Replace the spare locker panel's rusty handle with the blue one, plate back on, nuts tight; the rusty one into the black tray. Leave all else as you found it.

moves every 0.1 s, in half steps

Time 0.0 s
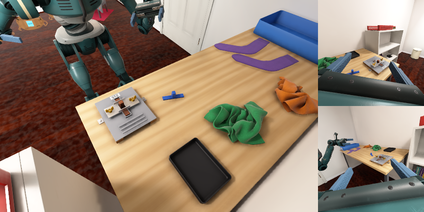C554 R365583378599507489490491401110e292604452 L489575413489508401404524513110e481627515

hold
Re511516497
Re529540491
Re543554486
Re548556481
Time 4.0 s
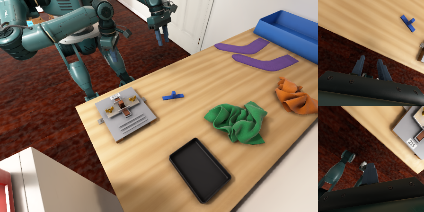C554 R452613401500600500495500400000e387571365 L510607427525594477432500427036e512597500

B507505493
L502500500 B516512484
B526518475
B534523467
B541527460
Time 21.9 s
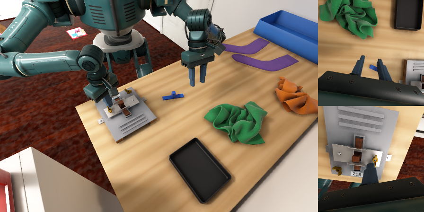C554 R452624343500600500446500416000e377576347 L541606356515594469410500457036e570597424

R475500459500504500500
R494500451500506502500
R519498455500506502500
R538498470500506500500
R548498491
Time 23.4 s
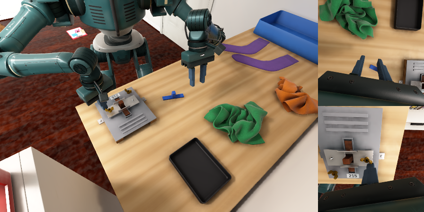C554 R449624339500600500435500424000e375576347 L541606356515594469410500457036e570597424

R525498459500504500500
R541500475500504500500
R548500495498506500500
R544500521498506500500
R530498538498504500500
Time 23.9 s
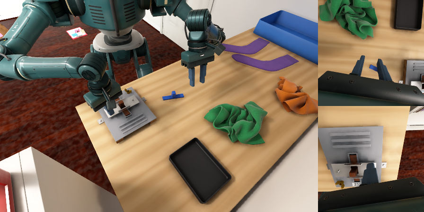C554 R458624335500600500431500427000e384576345 L541606356515594469410500457036e570597423

R508500549500504500500
R485500546500506498500
R464500528
R460496513502504500500
R477482502
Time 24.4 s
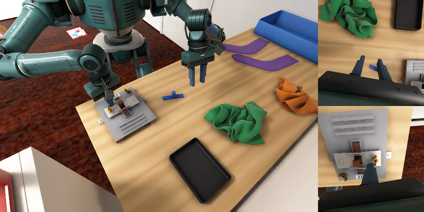C554 R454623344500600500429500430000e379577346 L541606356515594469410500457036e570597424

R495474495500500500530
R504478483500500500500
R506492475
R506502477
R504506484
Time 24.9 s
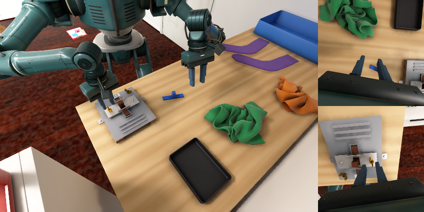C554 R454620339500600500428500430030e380575346 L541607356515594469410500457036e570597424

R502504492
hold
hold
R500512500500498500496
R500524500500496500500
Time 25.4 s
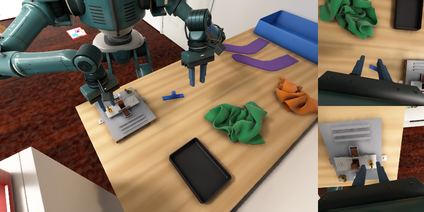C554 R455621338500600500429500430027e380575346 L541606356515594469410500457036e570597424

R498530500500496500500
R498528500500496500481
R500516500
hold
hold
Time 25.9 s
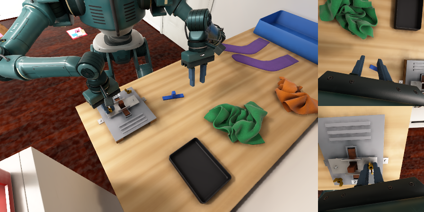C554 R455626339500600500431501428014e380578347 L541606356515594469410500457036e570597424

R500502500500492502500
R500502500500456502500
R500502500500418500500
R500502500500400500500
R500502500500396502500
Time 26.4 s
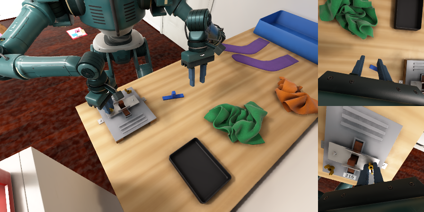C554 R455626339500600500474500403014e380576346 L541606356515594469410500457036e570597424

R500502500500394502500
R500502498500394502500
R500502498500394502500
R500502498500396502500
R500502498500396500500
